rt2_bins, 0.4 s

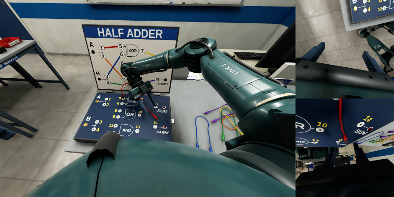R 391 -126 102, -69 -29 -67, 40 -92 -1, 50. L 349 321 275, 1 -1 -100, -74 -68 0, 110. Base. Head -17 50. Camera 103 -23 534, 61 -19 -77, -30 -95 0

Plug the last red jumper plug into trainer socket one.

0 124 125 122 128 128 127 185 128 128 128 128 128 128 0 128 128 128 128 128
